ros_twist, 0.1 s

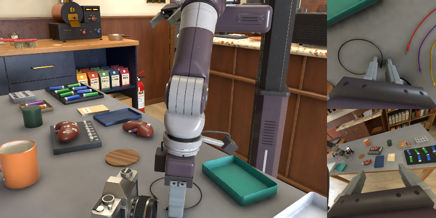R 306 -58 320, 36 79 -50, 87 -47 -12, 94. L 65 694 13, 7 0 -100, -17 98 -1, 25. Camera -37 1160 375, 25 -91 -33, -96 -26 0

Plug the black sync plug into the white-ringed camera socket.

right_twist: {linear: {x: 0.000, y: 0.000, z: 0.000}, angular: {x: 0.00, y: 0.00, z: 0.00}}
right_gripper: {position: 0.094}
left_twist: {linear: {x: -0.004, y: -0.002, z: 0.000}, angular: {x: 0.00, y: 0.00, z: 0.00}}
left_gripper: {position: 0.000}
